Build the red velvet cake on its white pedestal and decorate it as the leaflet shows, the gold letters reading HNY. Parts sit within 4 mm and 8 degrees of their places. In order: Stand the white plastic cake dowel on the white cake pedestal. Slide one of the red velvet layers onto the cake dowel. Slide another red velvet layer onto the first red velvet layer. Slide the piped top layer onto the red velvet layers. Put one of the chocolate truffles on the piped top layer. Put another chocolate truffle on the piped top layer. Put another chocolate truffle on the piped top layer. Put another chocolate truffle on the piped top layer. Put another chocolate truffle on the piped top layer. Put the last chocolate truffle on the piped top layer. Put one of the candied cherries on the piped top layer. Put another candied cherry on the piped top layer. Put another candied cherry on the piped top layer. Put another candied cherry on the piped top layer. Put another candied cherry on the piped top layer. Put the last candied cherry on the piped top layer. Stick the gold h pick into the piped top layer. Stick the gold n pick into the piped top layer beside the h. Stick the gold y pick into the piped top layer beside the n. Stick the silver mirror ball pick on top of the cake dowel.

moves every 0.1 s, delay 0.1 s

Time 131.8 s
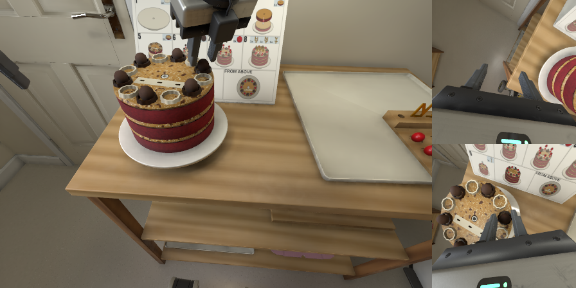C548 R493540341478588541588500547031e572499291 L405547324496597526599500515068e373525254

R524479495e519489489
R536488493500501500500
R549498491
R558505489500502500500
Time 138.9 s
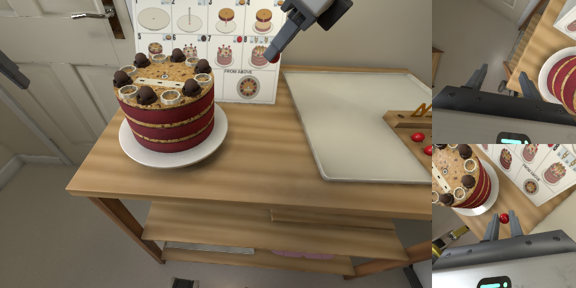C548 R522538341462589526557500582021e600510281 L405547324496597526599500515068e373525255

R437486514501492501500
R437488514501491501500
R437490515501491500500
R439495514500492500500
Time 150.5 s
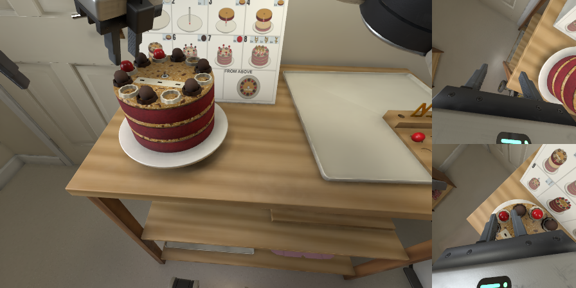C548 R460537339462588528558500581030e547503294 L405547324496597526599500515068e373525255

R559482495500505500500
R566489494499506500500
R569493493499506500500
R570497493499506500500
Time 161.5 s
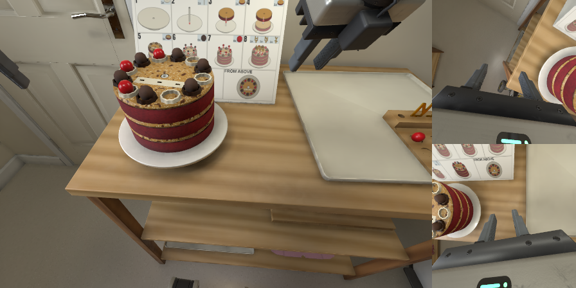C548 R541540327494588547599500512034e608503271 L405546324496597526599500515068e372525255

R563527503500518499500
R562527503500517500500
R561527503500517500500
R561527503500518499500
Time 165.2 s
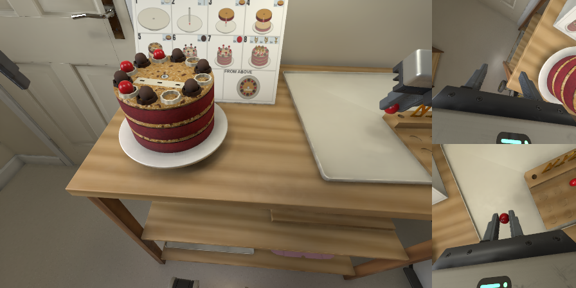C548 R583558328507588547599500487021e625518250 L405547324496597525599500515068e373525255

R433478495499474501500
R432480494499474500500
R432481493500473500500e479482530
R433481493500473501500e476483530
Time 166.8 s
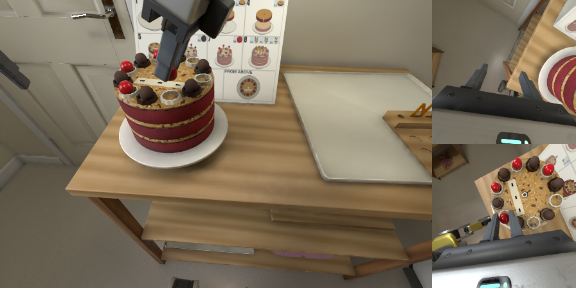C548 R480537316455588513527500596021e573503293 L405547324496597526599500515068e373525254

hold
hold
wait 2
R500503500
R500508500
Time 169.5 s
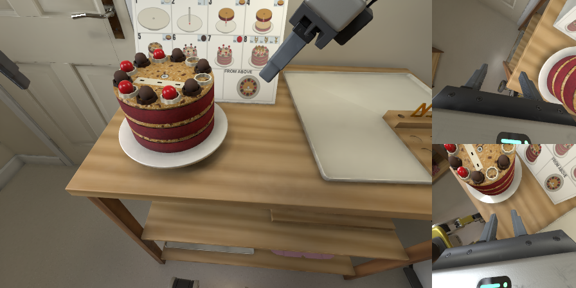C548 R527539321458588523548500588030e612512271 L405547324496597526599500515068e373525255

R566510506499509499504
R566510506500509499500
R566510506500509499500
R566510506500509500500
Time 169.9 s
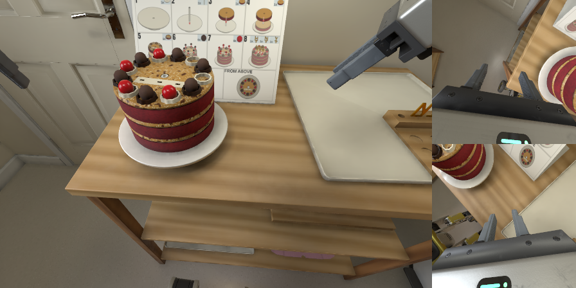C548 R557543323462588528560500580034e623519254 L405546324496597526599500515068e373525255

R566510506500509500500
R565512505500509499500
R565514505500510499500
R565516506500510499500
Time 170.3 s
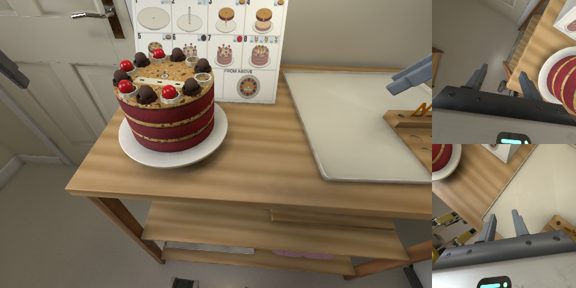C548 R582547325466588532569500572034e627523245 L405546324496597526599500515068e373525255

R564519506500509500500e503503485
R563522505500509500500
R562523505500509499500
R561527505500509499500
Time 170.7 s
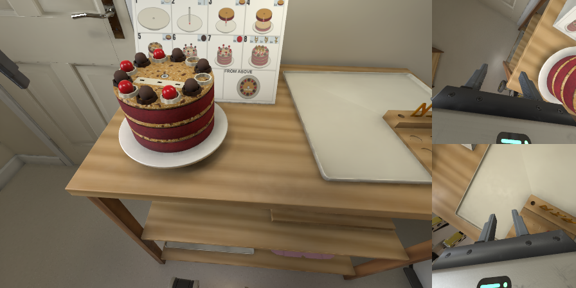C548 R614557328471588537580501561034e629526238 L405546324496597526599500515068e373525255

R559530505500508499500
R555532505500508500500
R549531505500507500500
R536524504500505499500
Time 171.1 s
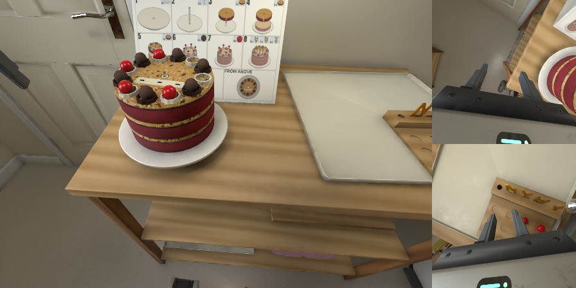C548 R637568330475588540586501552034e629528240 L405547324496597526599500515068e373525255

R522515503500503499500
R510507502
hold
hold
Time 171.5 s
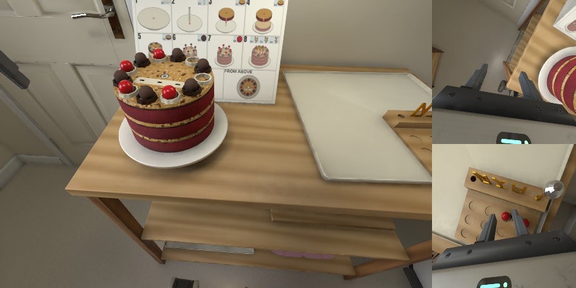C548 R648576331477588541588501547034e628530244 L405547324496597526599500515068e373525255

hold
R499504501
R499510501
R498516501
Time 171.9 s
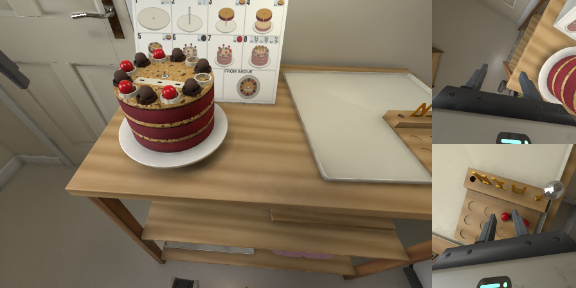C548 R648577331478588541588500547034e628531244 L405547324496597526599500515068e373525255

R498519501
R499516501
R500510500500500500485
R500505500
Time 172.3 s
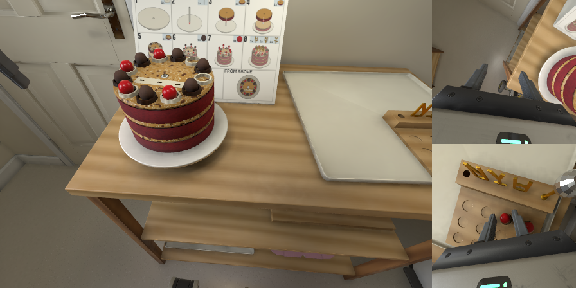C548 R647584331478588541588500547034e627533244 L405546324496597526599500515068e373525255

hold
hold
R500500500
R500495500
R497487500
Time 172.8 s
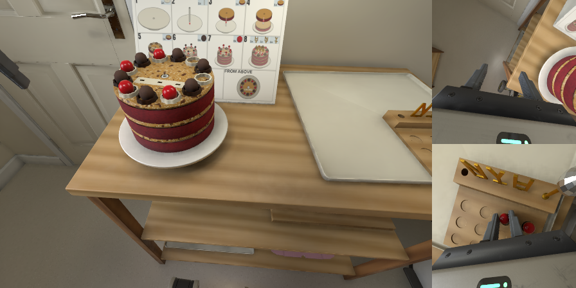C548 R647584331478589541588500547021e627532244 L405547324496597526599500515068e373525255

R487476500
R474470500500501500500
R458470501
R445473501500501500500
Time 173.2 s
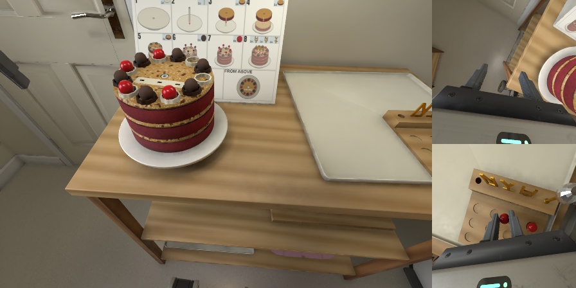C548 R639574331478588541589500547021e629530239 L405547324496597526599500515068e373525255

R438474500e501492491
R436474500
R436473500500501501500
R436473501
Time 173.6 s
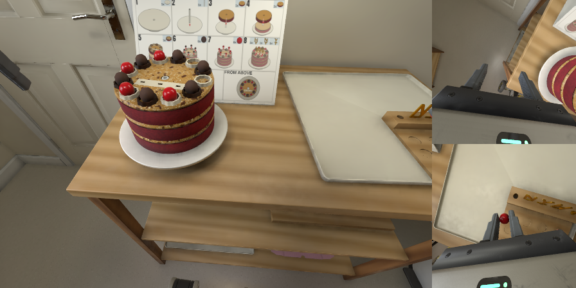C548 R615565331479588542589499546021e629528237 L405547324496597526599500515068e372525254

R436474501500501501500
R437474501e493486523
R437474500500501500500
R436474500
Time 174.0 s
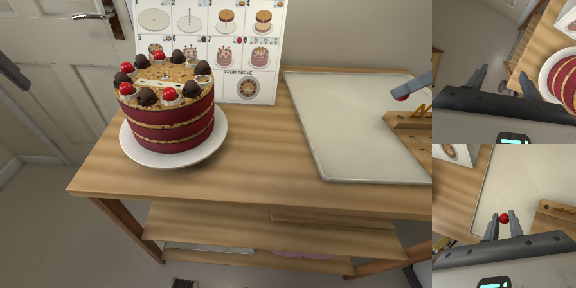C548 R584550332480588542590500544021e626521248 L405547324496597525599500515068e373525255

R435477501499501501500
R435478501
R434480500500501500500
R434482500e467475538
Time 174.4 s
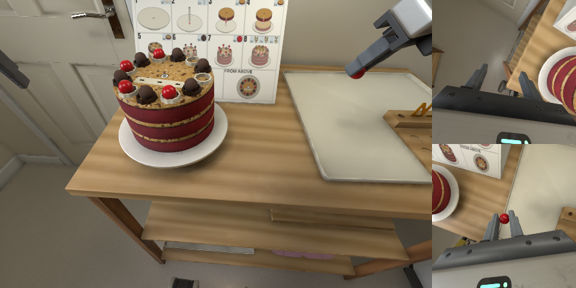C548 R555540332480589542590500543021e616513266 L405546324496597526599500515068e373524255

R433485500500501501500e462475536
R433489501500501501500e457478535
R432494501e452481533
R432498500500501500500e449483529
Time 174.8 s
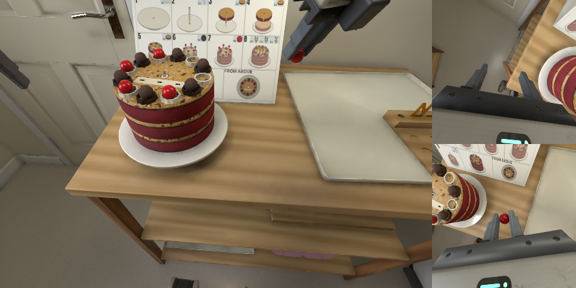C548 R526534332481589542591500541021e597503281 L405546324496597525599500515068e373525255

R435503500
R440506501501501501500
R455507500
R472506500
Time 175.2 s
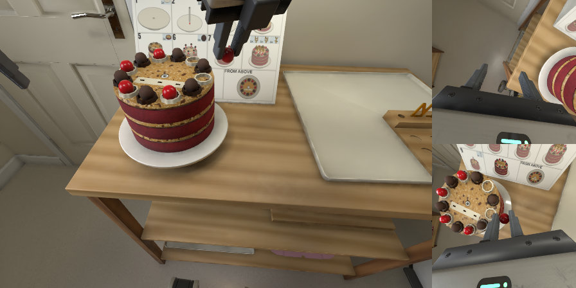C548 R501536332482589543592500540021e579499289 L405547324496597526599500515068e373525255

R487504501
R496502500500500500500
hold
hold
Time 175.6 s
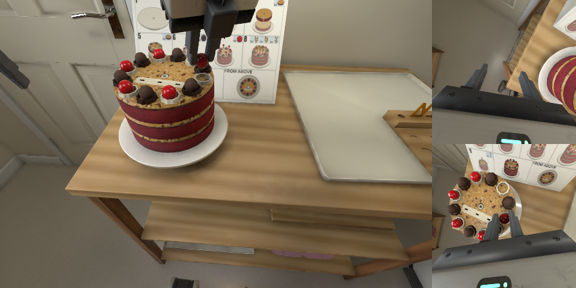C548 R493537332482588543592500540021e572499291 L405546324496597526599500515068e373525255

hold
hold
hold
R501500500
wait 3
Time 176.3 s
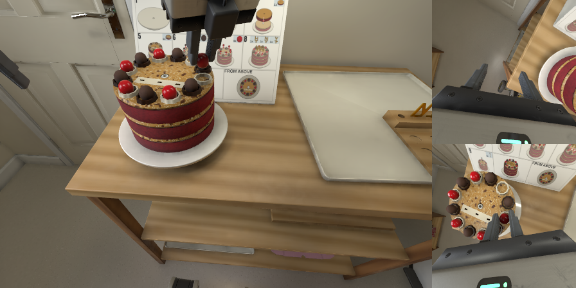C548 R493537332481588543592500540021e573499291 L405546324496597526599500515068e373525255

R500503500
R500508500
R500513500
R499515500
R499512500
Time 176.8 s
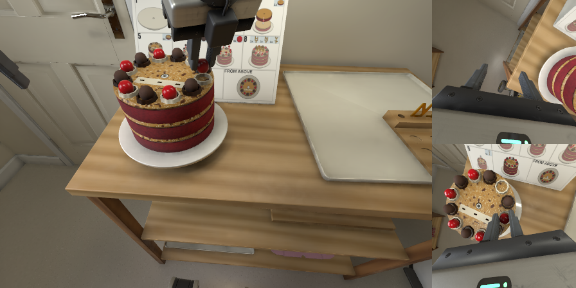C548 R493541332482588543592500540021e573501291 L405546324496597526599500515068e373525255

R500507500500500500509
hold
hold
R500494500
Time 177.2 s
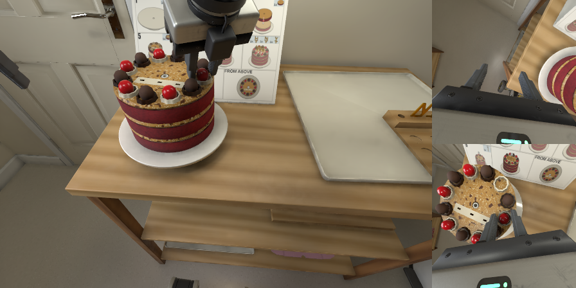C548 R493544332482588543592500540030e573502292 L405546324496597526599500515068e373525255

R501487500
R504480500
R511476500500502500500
R523480500500505500500
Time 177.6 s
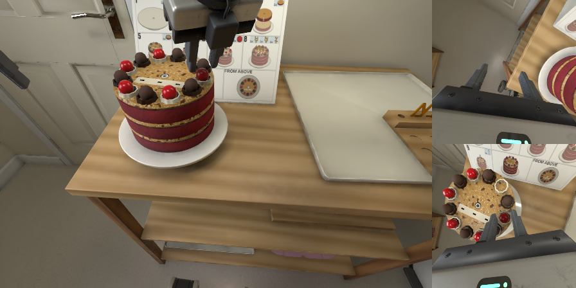C548 R494539332482588543592500540030e573500291 L405547324496597526599500515068e373525255

R536490500500507500500
R549501500500509500500
R557510500500511500500
R562516500500513500500e544509478
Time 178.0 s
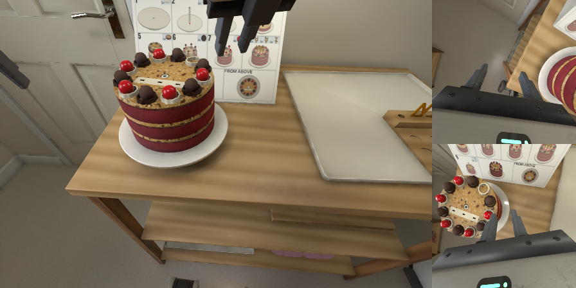C548 R512535332487588545596500528030e590500285 L405547324496597526599500515068e373525255

R564518500499514500500
R564517500500514500500
R564517500500514499500
R565516499499514499500
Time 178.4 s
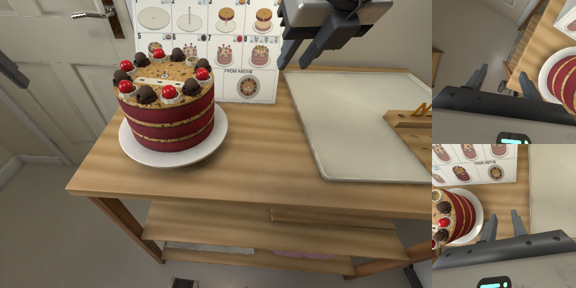C548 R537541332495588547599501510030e604505276 L405546324496597526599500515068e373525255

R565515499499513500504
R565514500500513500500e528515465
R565514500500513499500e523513466
R564513499500513499500
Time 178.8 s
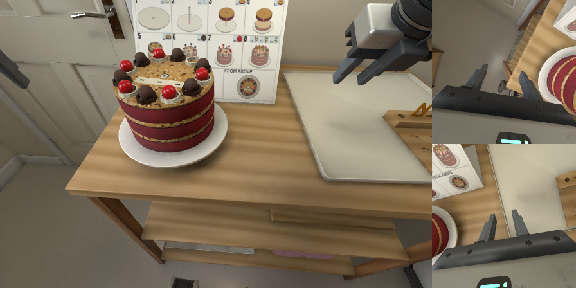C548 R565548332504588547599501490034e618513261 L404546324496597526599500515068e372525255

R565513499500514499500
R565514499500514500500
R565515499500513500500
R565515499500513499500
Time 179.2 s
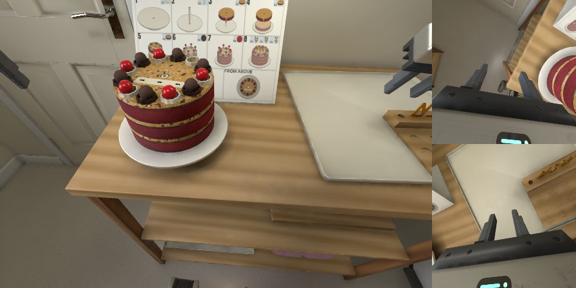C548 R598555331515588544594501467034e627521245 L405546324496597526599500515068e373525255

R564516499500513499500
R563517499500513500500
R563518499500514500500e502503490
R563520499500514499500
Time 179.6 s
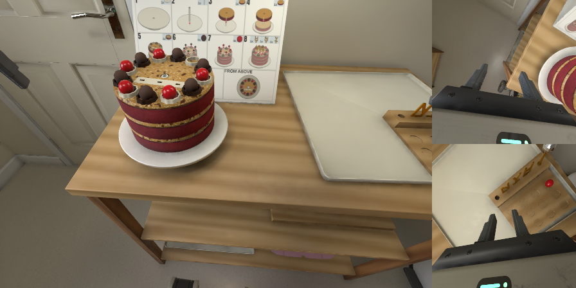C548 R623561331522589541587500451034e628524240 L405546324496597526599500515068e373525255

R562521499501513499500
R559522499501513500500
R553521499500511500500
R538516500500507499500
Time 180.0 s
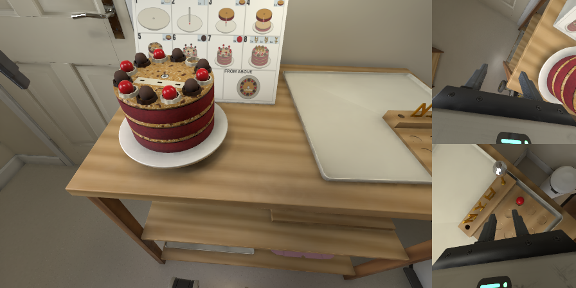C548 R653572330531589535574500433034e628527240 L405547324496597526599500515068e372525255

R523510501501505499500
R510504501
hold
R500500500500500500500
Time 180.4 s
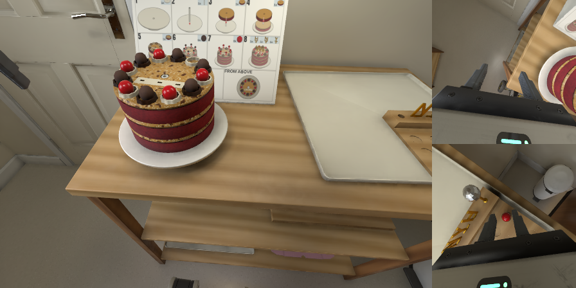C548 R662576330534588533570500429034e628527241 L405547324496597526599500515068e373525254

hold
R500501501
R500504501
R500509500
R501515500
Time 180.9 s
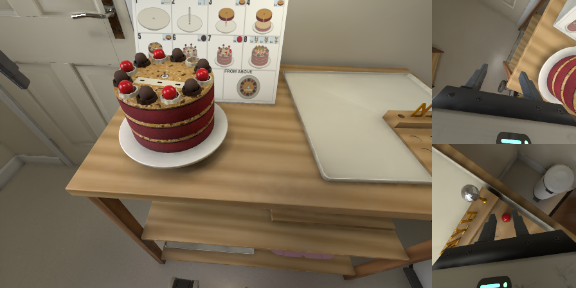C548 R662577330534588533570500429034e628527242 L405547324496597526599500515068e373525255

R501519500
R500516501
R500510500500500500485
R500505500
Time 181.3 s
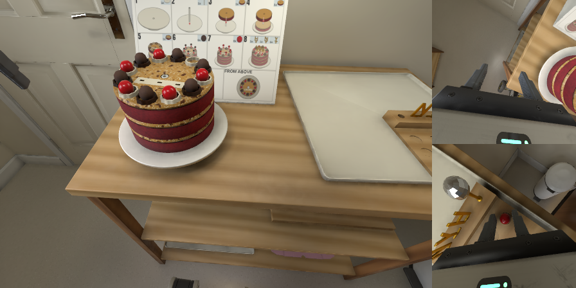C548 R662585330534588533570500429026e628529242 L405547324496597526599500515068e373525255

hold
hold
R500500500
R499495500
R497487500
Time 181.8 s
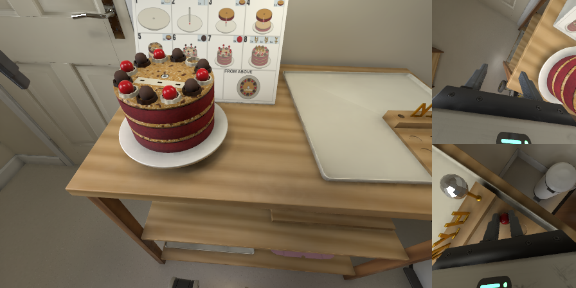C548 R662584330534588533570500428021e628529242 L405547324496597526599500515068e372525254

R488477501500498500500
R476470503500495500500
R460470506500492500500e500491496
R446473508500489500500e500492498
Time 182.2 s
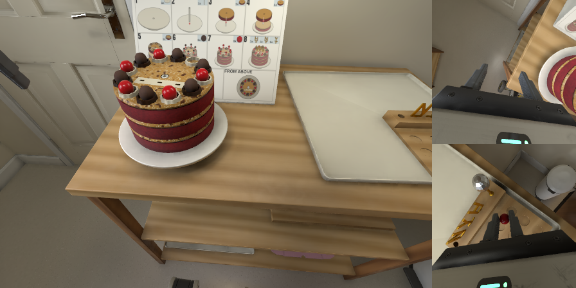C548 R655574331532588535574500432021e628527241 L405547324496597526599500515068e373525255

R438477508500486500500e499493502
R436479508499485500500
R434480508499485501500
R433481509500486501500
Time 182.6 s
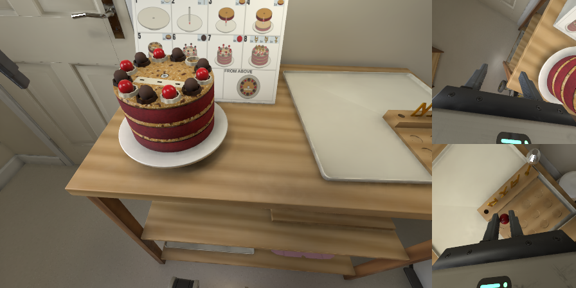C548 R624562335523588541587500451021e628523243 L405546324496597525599500515068e373525255

R433483509500486500500
R433485508500485500500e491487523
R433486508500485501500
R433486508499486501500
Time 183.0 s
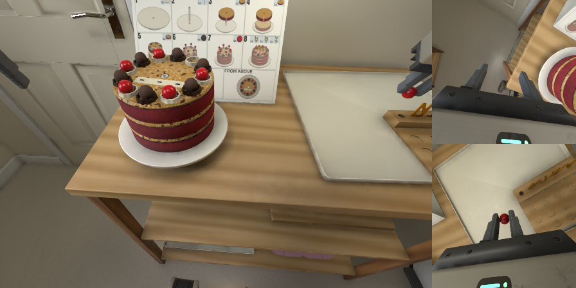C548 R594555338514588545596500472021e624518253 L405546324496597526599500515068e373524255

R432487508499486500500
R432487508500485500500
R433487507500485501500e476485532
R433487507500486501500e472484532
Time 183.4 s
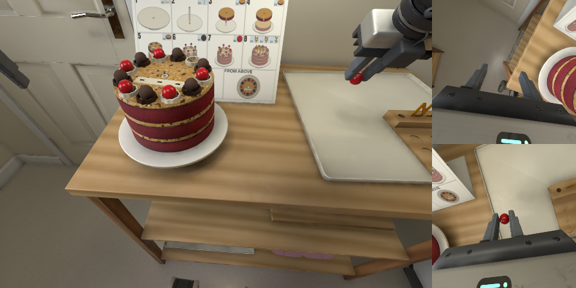C548 R568550341505588546600499490021e617514264 L405546324496597526599500515068e373525255

R433486508500486500500e468485532
R433485508500486500500e465487531
R433484507501486501500e462487529
R434484507501485501500
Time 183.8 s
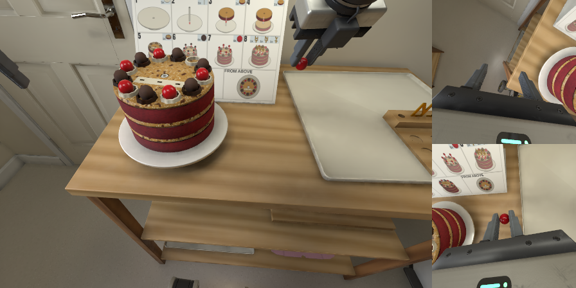C548 R539544344495589546599500512021e603507278 L405546324496597526599500515068e373525255

R434483507500485500500
R434483507500485500500
R436484507500486501500
R440488506500487501500
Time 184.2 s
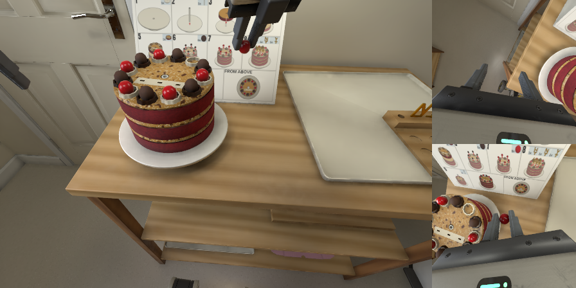C548 R506536348483589543593500536021e577502291 L405547324496597526599500515068e373525255

R449497505501490500500
R460504504501492500500
R476507503501495501500
R488507502500498501500
